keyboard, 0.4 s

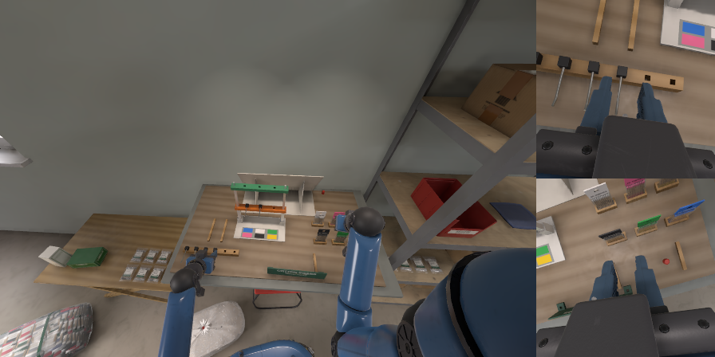R 276 613 381, 10 88 47, 98 0 -20, 24. L -247 790 361, 5 70 71, 100 0 -7, 33. Base. Head -12 44. Camera 1673, 0 69 72, 100 0 0

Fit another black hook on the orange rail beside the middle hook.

L> a3 f1 s1
